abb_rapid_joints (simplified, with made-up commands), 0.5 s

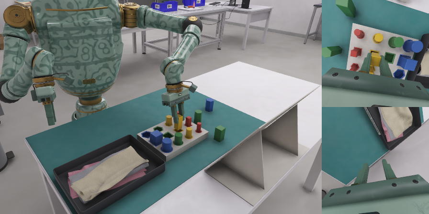R joints 40 17 -30 116 135 157 61, 496 -158 906, 34 0 -94, 94 0 34, 39. L joints 93 53 -107 99 89 -76 96, 535 313 839, 24 9 -97, 35 -94 0, 23. Torso joints 298. Base. Camera 1296 -50 1367, -82 30 -49, 34 94 1
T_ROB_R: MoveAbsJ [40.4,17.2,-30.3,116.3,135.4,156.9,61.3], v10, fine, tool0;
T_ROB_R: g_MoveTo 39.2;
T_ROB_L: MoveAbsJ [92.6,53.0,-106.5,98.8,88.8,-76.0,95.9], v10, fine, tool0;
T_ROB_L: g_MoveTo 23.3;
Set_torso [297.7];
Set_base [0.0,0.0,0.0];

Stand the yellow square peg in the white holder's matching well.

T_ROB_L: MoveAbsJ [92.1,52.9,-106.7,98.6,87.8,-75.6,96.3], v10, fine, tool0;
T_ROB_L: g_MoveTo 0.0;
Set_base [0.0,0.1,0.0];
